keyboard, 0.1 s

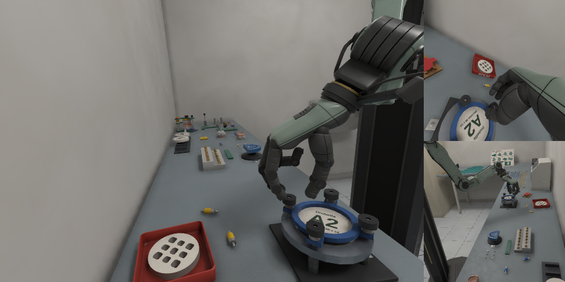R 140 192 337, 0 100 1, -97 0 25, 32, tips 20 30 149, 31 82 150, 8 82 150, -13 48 80. Camera 317, -2 25 97, 100 8 0

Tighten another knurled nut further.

> d1 s3 q8 x1
